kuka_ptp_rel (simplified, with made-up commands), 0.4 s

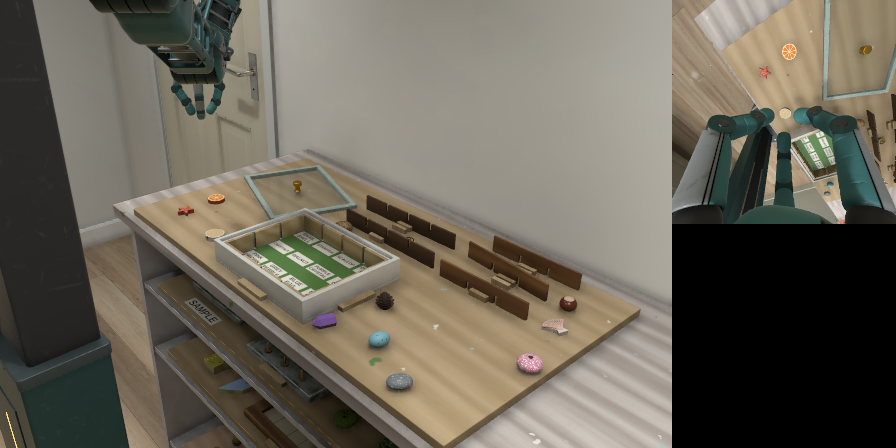R joints -48 54 56 38 -94 116, 420 472 271, 0 0 -100, 50 -87 0, 28, tips 0 -22 153, 19 11 153, -19 11 153. Torso joints 825. Base. Camera -291 -789 694, 59 68 -45, 75 -66 -1

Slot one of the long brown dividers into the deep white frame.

PTP_REL {A1 -0.12, A2 0.16, A3 -0.41, A4 -0.02, A5 0.22, A6 -0.01}
GRIP(28.6)
SET_base({forward 12.0, left -0.3, turn_left -3.27})
